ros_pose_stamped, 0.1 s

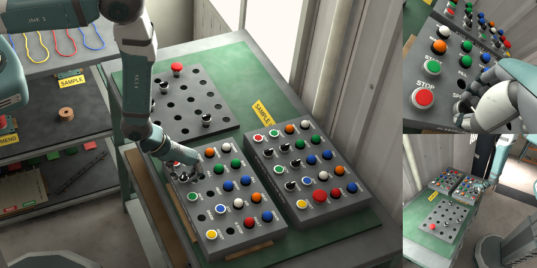R 440 -253 80, 0 0 -100, 81 -58 0, 22, tips 15 27 124, 21 64 126, 4 65 126. Camera -113 -1072 1276, 41 56 -72, 82 -58 2
pose: {position: {x: 0.4402, y: -0.2533, z: 0.0796}, orientation: {x: 0.889, y: 0.457, z: 0.000, w: 0.000}}
gripper: {position: 0.0220}
thumb: {thumb_x: 0.0152, thumb_y: 0.0274, thumb_z: 0.1243}
index: {index_x: 0.0211, index_y: 0.0641, index_z: 0.1255}
middle: {middle_x: 0.0039, middle_y: 0.0647, middle_z: 0.1255}

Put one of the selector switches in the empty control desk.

pose: {position: {x: 0.4402, y: -0.2534, z: 0.0815}, orientation: {x: 0.889, y: 0.457, z: 0.000, w: 0.001}}
gripper: {position: 0.0239}
thumb: {thumb_x: 0.0153, thumb_y: 0.0254, thumb_z: 0.1243}
index: {index_x: 0.0211, index_y: 0.0661, index_z: 0.1255}
middle: {middle_x: 0.0039, middle_y: 0.0667, middle_z: 0.1255}
